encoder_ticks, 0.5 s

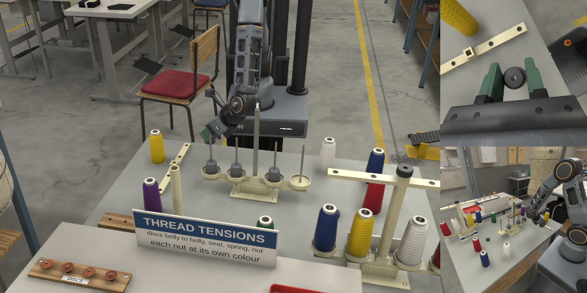R joints 2 22 133 -51 57 -27, 332 -134 878, -28 -64 -71, -91 41 0, 34. Torso joints 462. Camera 1496 58 1566, -84 -11 -53, -12 99 -2
2074,2301,3561,1469,2702,1738,34,462

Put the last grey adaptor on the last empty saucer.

1861,2246,3431,1565,2850,1609,30,462
